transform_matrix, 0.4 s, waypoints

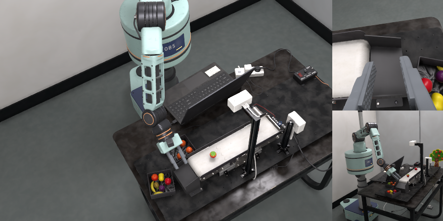R 742 -290 116, 80 3 -60, 5 -100 2, 31. Camera 1394 -576 1460, -55 22 -80, 49 87 -10
matrix: 0.602 0.055 0.797 0.742 0.050 -0.998 0.031 -0.290 0.797 0.021 -0.604 0.116; gripper: 0.031

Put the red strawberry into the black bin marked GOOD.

matrix: 0.591 0.384 0.709 0.739 0.256 -0.923 0.287 -0.197 0.765 0.012 -0.644 0.148
